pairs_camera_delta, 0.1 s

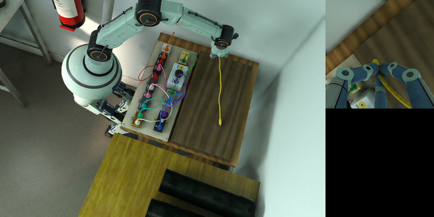R 286 -286 1531, 7 13 99, 6 99 -13, 3, tips 0 -11 146, 8 4 147, -7 5 146. Base. Camera 2196, 8 -42 -90

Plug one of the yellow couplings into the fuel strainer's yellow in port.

position x=-50 y=-30 z=+12 rotation rx=-11.0 ry=-7.0 rz=-6.5 grip=-2 thumb thumb_x=+0 thumb_y=+5 thumb_z=-8 index index_x=-1 index_y=+0 index_z=+0 middle middle_x=+1 middle_y=-16 middle_z=-5 | base forward=+0 left=+0 turn_left=+0.0
